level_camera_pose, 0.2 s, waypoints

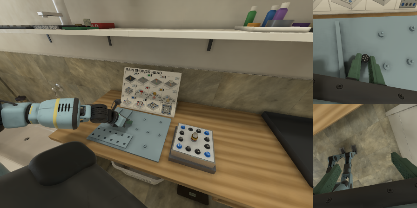R 448 203 -101, 0 100 0, 85 0 -53, 110. L -166 476 477, 42 74 52, 78 -1 -63, 17. Base. Head 32 36. Camera 519, 0 59 81, 100 0 0
R612551225500600500585500447110 L458619369542574552578499437017 B500500500 E500500

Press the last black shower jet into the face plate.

L459619369545570555577500436000
